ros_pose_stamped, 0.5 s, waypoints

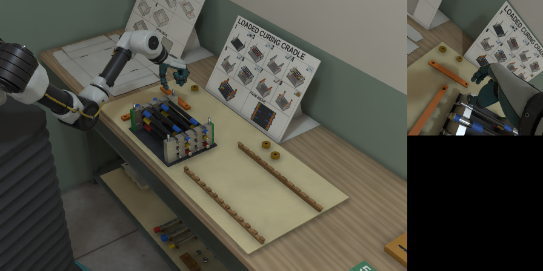R 611 -255 124, 0 0 -100, 91 -41 0, 37, tips 15 21 125, 24 72 125, 6 74 126, -10 41 66, -22 39 59. Base. Camera -793 -1185 1138, 70 40 -59, 50 -87 0
pose: {position: {x: 0.6113, y: -0.2551, z: 0.1242}, orientation: {x: -0.840, y: -0.543, z: 0.002, w: 0.001}}
gripper: {position: 0.0371}
thumb: {thumb_x: 0.0154, thumb_y: 0.0209, thumb_z: 0.1246}
index: {index_x: 0.0237, index_y: 0.0719, index_z: 0.1253}
middle: {middle_x: 0.0060, middle_y: 0.0741, middle_z: 0.1256}
ring: {ring_x: -0.0102, ring_y: 0.0407, ring_z: 0.0656}
little: {little_x: -0.0216, little_y: 0.0394, little_z: 0.0593}
base: {forward: 0.0000, left: 0.0000, turn_left: 0.000}

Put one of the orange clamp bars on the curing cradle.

pose: {position: {x: 0.6829, y: -0.2140, z: 0.0667}, orientation: {x: -0.842, y: -0.540, z: 0.000, w: 0.000}}
gripper: {position: 0.0339}
thumb: {thumb_x: 0.0155, thumb_y: 0.0221, thumb_z: 0.1241}
index: {index_x: 0.0237, index_y: 0.0712, index_z: 0.1253}
middle: {middle_x: 0.0060, middle_y: 0.0707, middle_z: 0.1250}
ring: {ring_x: -0.0102, ring_y: 0.0407, ring_z: 0.0657}
little: {little_x: -0.0211, little_y: 0.0395, little_z: 0.0587}
base: {forward: 0.0000, left: 0.0002, turn_left: 0.000}
